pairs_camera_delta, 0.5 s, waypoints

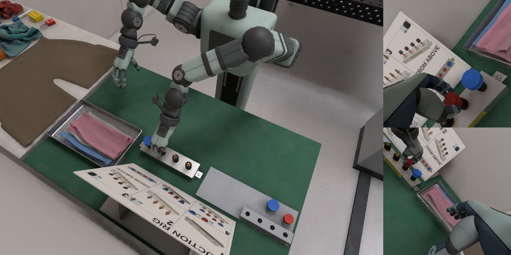R -232 -190 854, 2 52 86, -50 74 -44, 81, tips 12 -11 103, 18 88 105, 4 90 105, -11 90 102. L -109 70 806, 0 55 84, 49 -73 48, 22, tips 12 -21 104, 20 -55 105, 5 -56 105, -9 -36 47. Base. Camera 802, -1 -52 -85

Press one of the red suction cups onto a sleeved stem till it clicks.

R: position x=+0 y=+0 z=+0 thumb thumb_x=+0 thumb_y=+0 thumb_z=+0 index index_x=+0 index_y=+1 index_z=-1 middle middle_x=+0 middle_y=+0 middle_z=+0 ring ring_x=+0 ring_y=+0 ring_z=+0 | L: position x=+0 y=+2 z=+2 grip=-15 thumb thumb_x=+3 thumb_y=-25 thumb_z=-9 index index_x=-2 index_y=+12 index_z=-4 middle middle_x=+0 middle_y=+13 middle_z=-6 ring ring_x=+0 ring_y=+0 ring_z=+0 | base forward=+0 left=+0 turn_left=+0.0
